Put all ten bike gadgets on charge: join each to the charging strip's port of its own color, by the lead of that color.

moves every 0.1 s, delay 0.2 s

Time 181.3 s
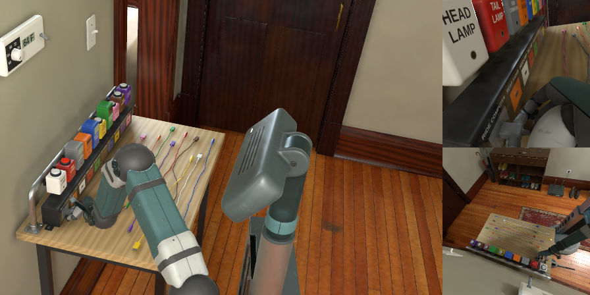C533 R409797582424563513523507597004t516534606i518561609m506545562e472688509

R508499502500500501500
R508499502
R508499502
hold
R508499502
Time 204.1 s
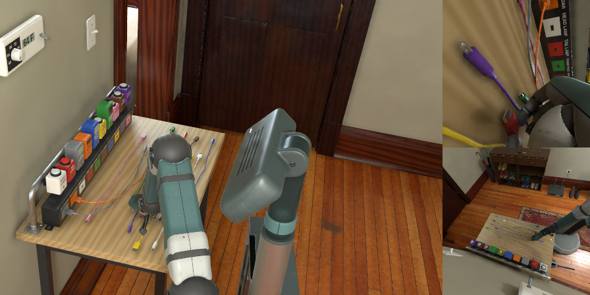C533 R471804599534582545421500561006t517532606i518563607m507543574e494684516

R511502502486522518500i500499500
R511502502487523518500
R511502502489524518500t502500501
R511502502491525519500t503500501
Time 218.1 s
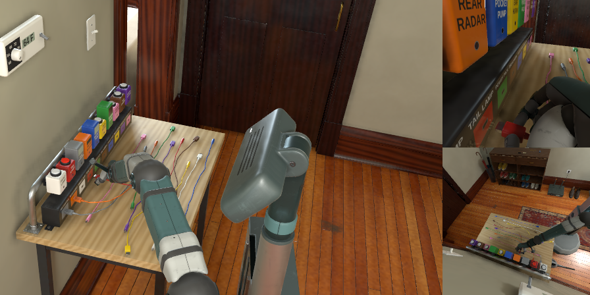C533 R424798631441579518529500596005t518533606i518560608m506545563e481711525

R501500504
R502500503500499501500
R503500503
R504500503500499501500
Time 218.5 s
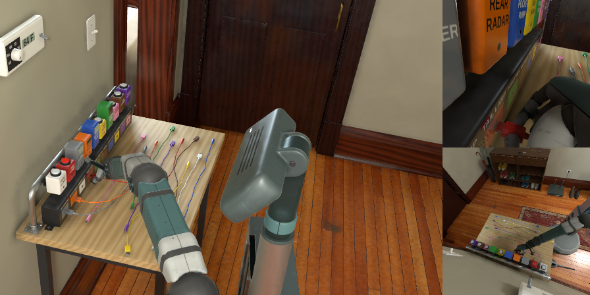C533 R421798632446583514523499597005t518533606i518560608m506545563e480714525

hold
hold
Rt503514493i503487493
Rt503521488i504480488
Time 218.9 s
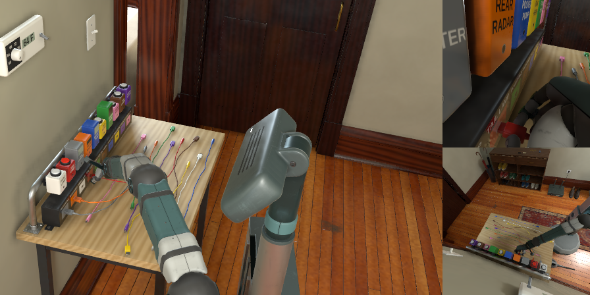C533 R420798632445583514523499597005t517533606i518560608m506545563e480714525

R505500502499500501500t504524485i504478485
R503500502499500502500i504477484
R501500502499500502500t505524485i504476483
R500500503499500502500
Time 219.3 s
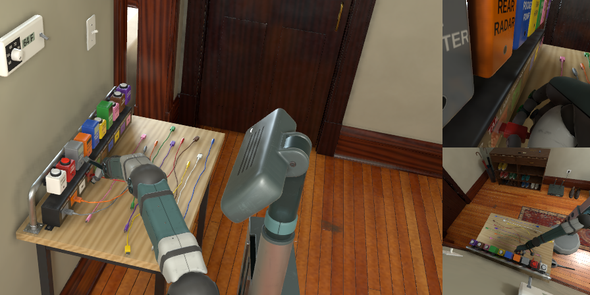C533 R419797632445582513523500597005t516533606i519561608m506545563e479714525

hold
hold
hold
R507499502
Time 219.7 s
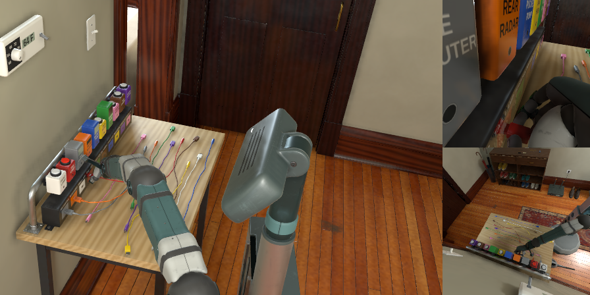C533 R418797632444582513524502597004t515534606i518561609m506545563e479716525

R510499501
R510500501
hold
hold
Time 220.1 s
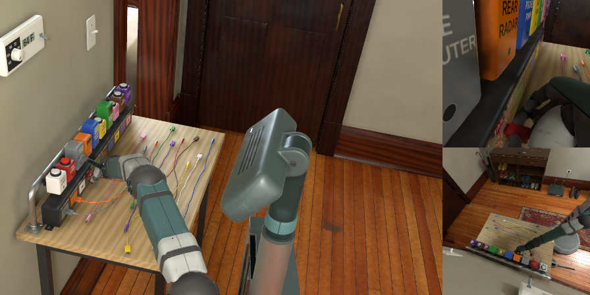C533 R418797632444582513524501597004t516534606i518561609m506545563e479715525

Rt504519489i503481488
Rt502507497i501493497
Rt500499500i500501500
Rt499496500i499503500
Rt499495502i499504500
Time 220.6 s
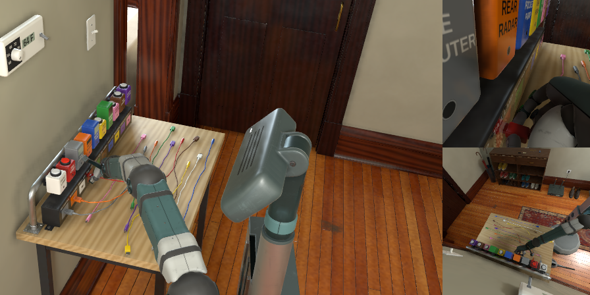C533 R418797632444582513524501597004t516534606i519561609m506545563e479715525

Rt500497500
Ri500502500m500500501
Rt501500499i500500499m500499505
Rm500498507
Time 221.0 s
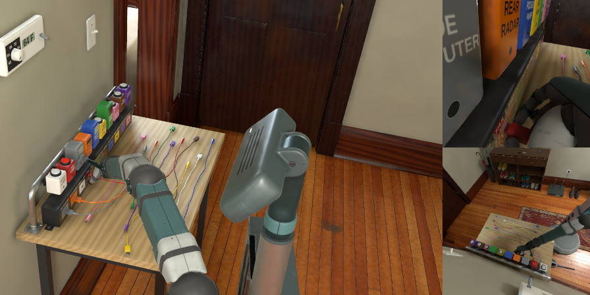C533 R418797632444582513524501597011t516530607i518565609m506545563e479715525

R509500502t501499500m500499507
Rm500500505
R511501502500500501500m500500504
R513502502
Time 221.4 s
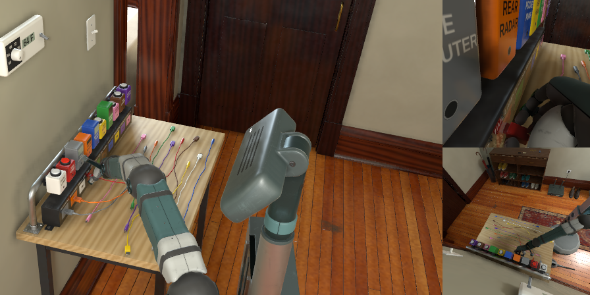C533 R418797632444582513524501597010t517529606i518565608m506544571e479715525

R515502501
R516501501499500501500
R517501500499500501500
R516501501500500501500
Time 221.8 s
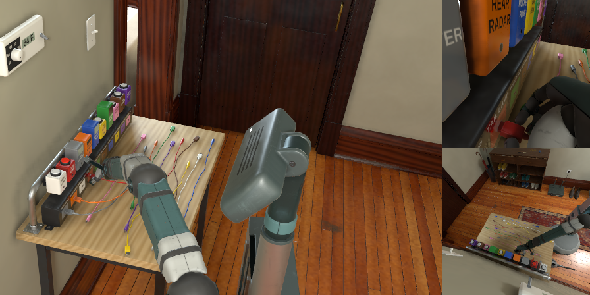C533 R420798631444582514525501597010t517529606i518565608m506543574e480714525

R515502501500500501500
R513502501
hold
hold
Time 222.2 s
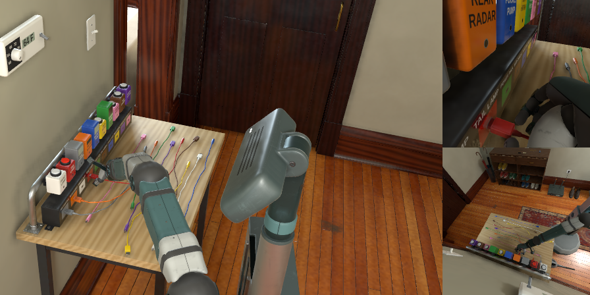C533 R423798631444581514527501596010t517529606i518565608m506543574e481712525

hold
Rt501505500i500495500
hold
Ri500495500
Rt500502500i500497500
hold
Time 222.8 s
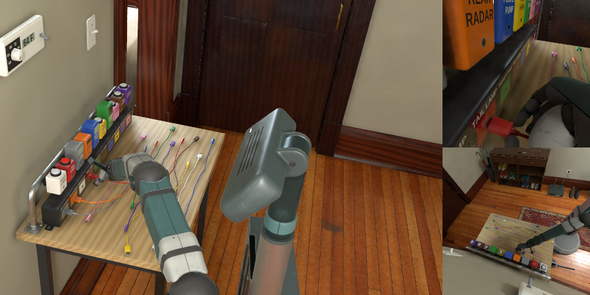C533 R423798631444582514527501596005t518532606i518561608m506543574e481712525

R508500501t500501498i501496497
Rt501508495i502489494m500500497
Rt502514491i503485490
Rt502513492i503486492m500500497
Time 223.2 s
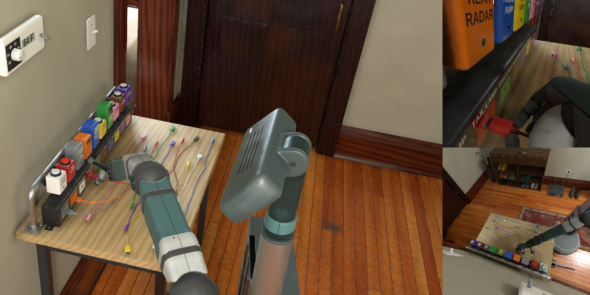C533 R423798631444582514527501596003t518533607i518560608m506543574e481712525

Rt501514493i502486493m500500497
R508500502t500510495i501489495
Rt500503498i500496498m500500501
Rt501499500i499501499
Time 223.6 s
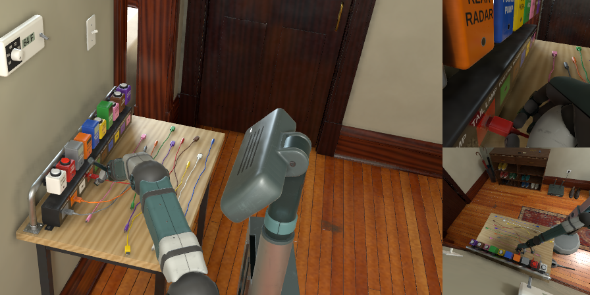C533 R424798631444581514527501596003t518533606i520559608m506543570e481711525

Rt501496500i500503499
Rt501496501i500504500
Rt500497500
Rt500500499i499502500m500500502
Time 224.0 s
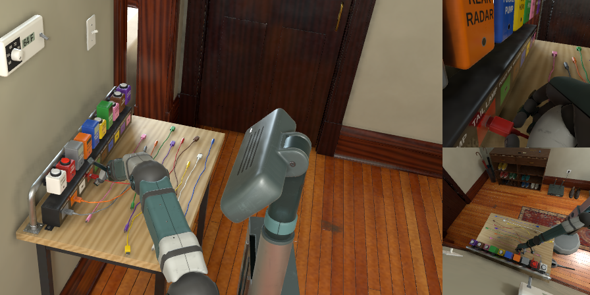C533 R423798631444581514527501596005t518532606i519560608m506543571e481711525

Rt500501500
Rm500500502
R510501502m500500502
R512501502t499500500
R513500501
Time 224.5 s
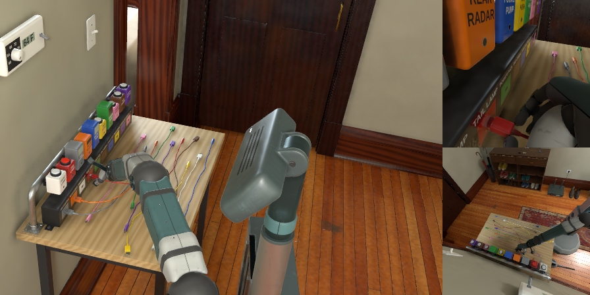C533 R423798631444582514526501596009t518530607i518564608m506543573e481711525

R512500501500500501500
hold
hold
hold
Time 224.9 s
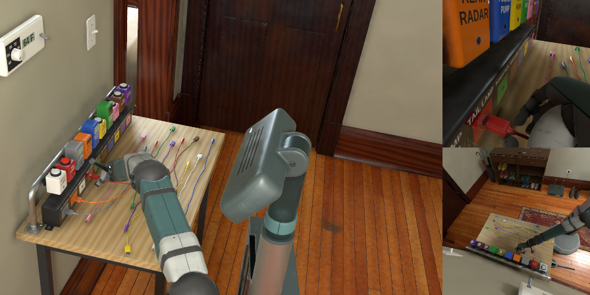C533 R425799630444581515527501596009t517530607i518564608m506543574e481711525

R509500502t500505500i500495500
hold
Ri500495500
hold
Rt500501500i500499500
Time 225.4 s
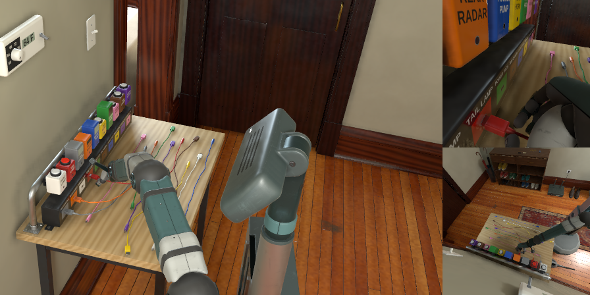C533 R425798630444581515527501596003t517534607i518560608m506543574e482711525

Rt501500498i501497498m500500499
Rt500501500i500500499m499500500
Rt500502499i500497499m500500499
Rt500499500i500501501m500500501
Rt500500501i500501501
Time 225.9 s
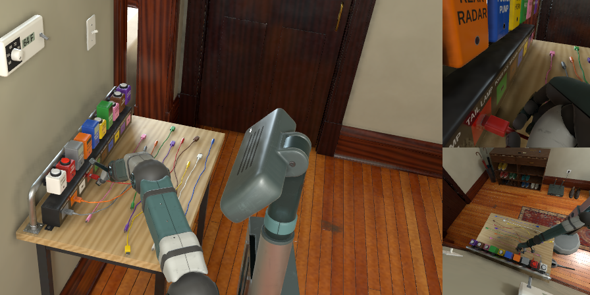C533 R425798630444581515527501596000t518535606i519557607m506543574e482711525

Rt500500501
hold
hold
hold
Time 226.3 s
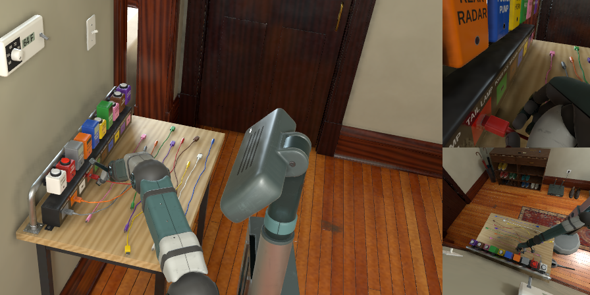C533 R425798630444581515527501596000t518536607i519558608m506543574e482711525

R506500503
R504500504
R502500505499498500500
R501499505
R501498505t502500500
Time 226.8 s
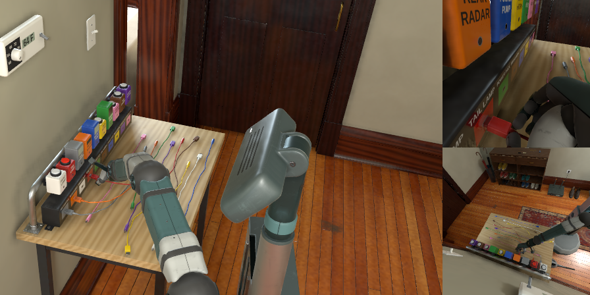C533 R424799631444581515527501596000t517536607i519558608m506543575e481711525

R501499504
hold
R501500502t504499501
R502499502t505498501
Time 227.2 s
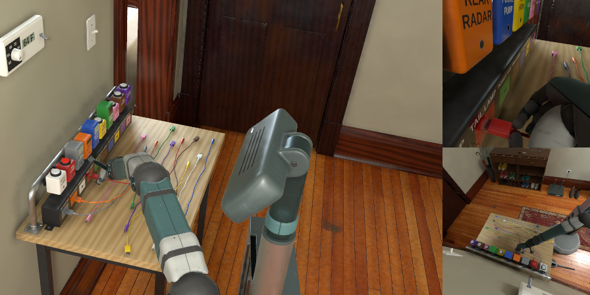C533 R424798632444582514527502596000t515537606i518559608m506543575e481713525

R504499502
R510501501t505498501
R514502501500500501500
R514502502t504498502
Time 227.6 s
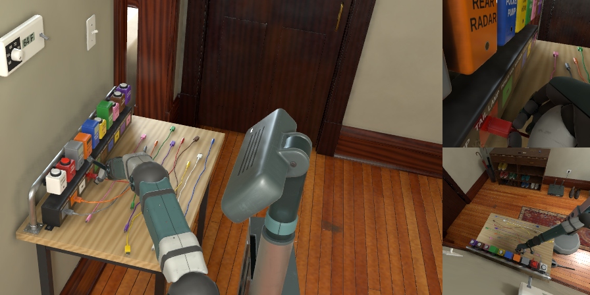C533 R423798631444582514526502596000t517536605i519558607m506543575e481712525

R512501502t502498502
R511500503t500499501
Rt499500501
R511499502t498494500i499506500
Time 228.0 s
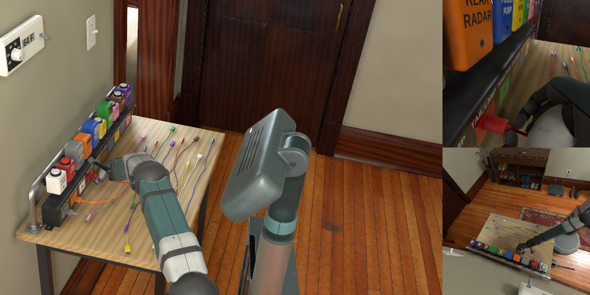C533 R424798631444581514527501596001t521535607i519558608m506543575e481711525

R513495501t497491500i499510500
R517489499500500501500
R524480493500500500500t498496499
R528475483
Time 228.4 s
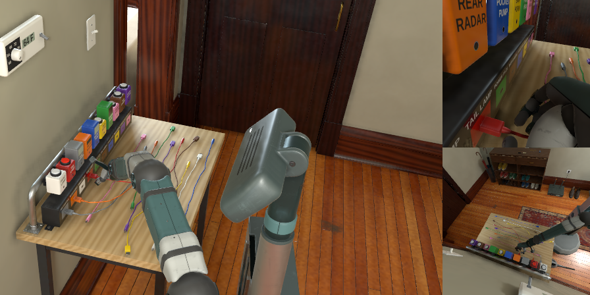C533 R425797631444582515527501596012t518528607i518566608m506543575e482710525

R525477465500496497500
R519484448499493495500
R515489438499491493500
R513490435499490493500
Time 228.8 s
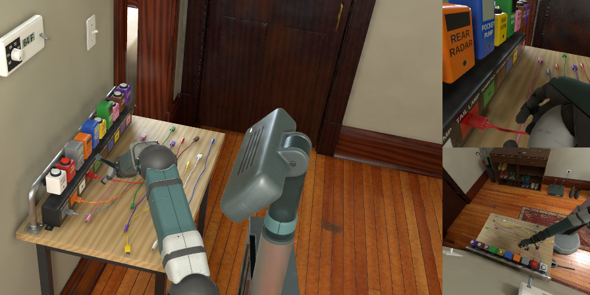C533 R433788620447583515526500597015t517526606i518568608m506543575e485695520

R512491435499489493500
R509492435498488493500
R505493436498487493500
R501493437499486493500
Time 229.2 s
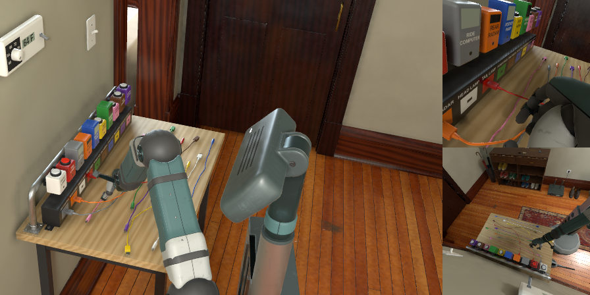C533 R436784593454588508513497599015t517526606i518568608m506543575e488676507

R497493437499484493500
R494493438499483493500
R490493440499482493500
R488494441500481494500
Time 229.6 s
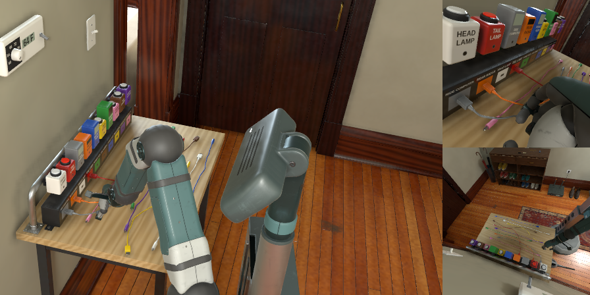C533 R435781566463593501494497600015t517526606i518568608m506543575e489664493

R485494442500480494500
R483494442500479494500
R481494443500479494500
R480495444500478494500
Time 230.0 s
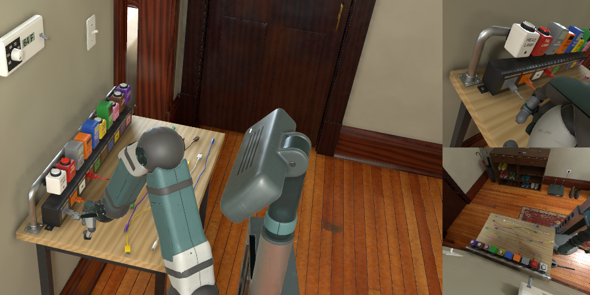C533 R429778540473596494468497595015t517526606i518568608m506543575e490657479

R480496448501479495500
R481496454501481496500
R486497468500486497500
R492498480500490498500
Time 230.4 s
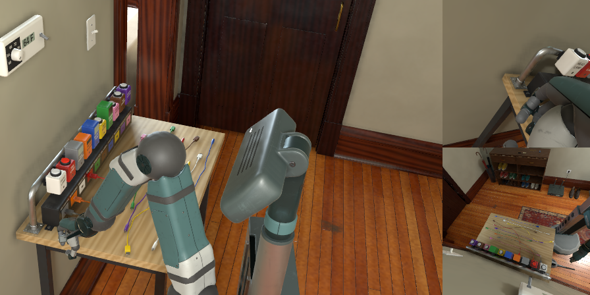C533 R421776517483598490443498582015t517526606i518568608m506543575e491653469

R497499492
R501500499
hold
hold
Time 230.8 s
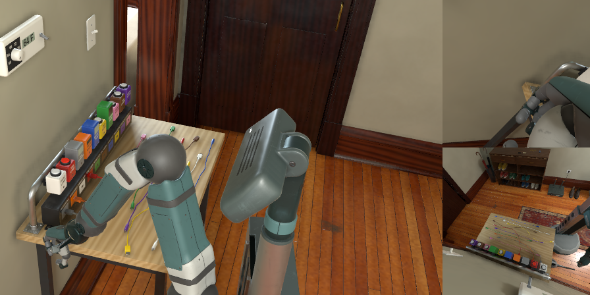C533 R417775509487599490434499575015t517526606i518568608m506543575e492652464

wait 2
R506500505
R507500507
R508500508500500500500
R508500508
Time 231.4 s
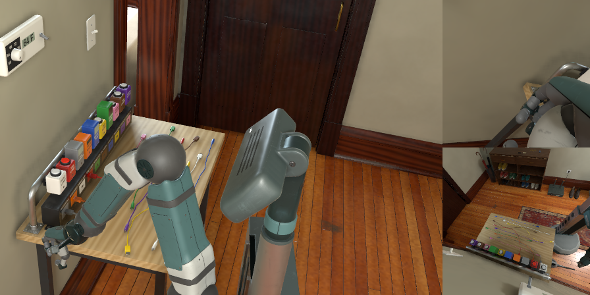C533 R417775508487599489434500575015t517526606i518568608m506543575e492652464

hold
hold
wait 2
B498500505
B495500513
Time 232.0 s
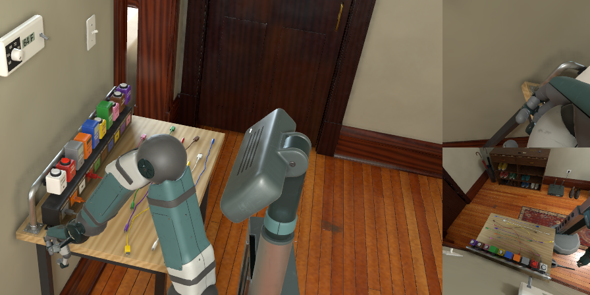C533 R418775509488599490434500575015t517526606i518568608m506543575e492652464

B491500522
B488500530
R505500505 B485500538
B482499546
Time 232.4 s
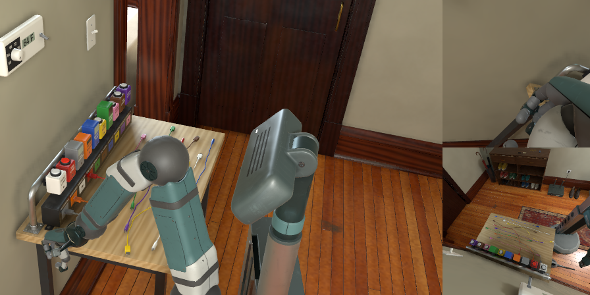C533 R418775504488599489431500572015t517526606i518568608m506543575e493652463

B479499554
R505500505 B476499560
B474499564
B472498571
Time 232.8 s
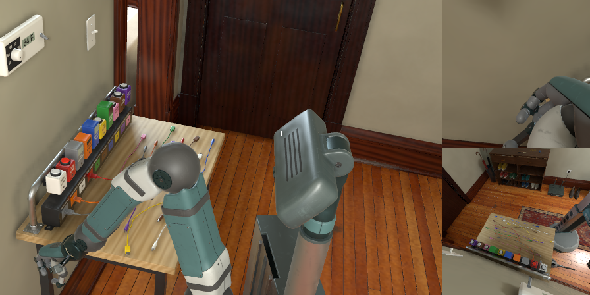C533 R419775489490599488422500562015t517526606i518568608m506543575e499652459

B468498578
B466498582
R498503494 B467498583
R501501498 B467497588
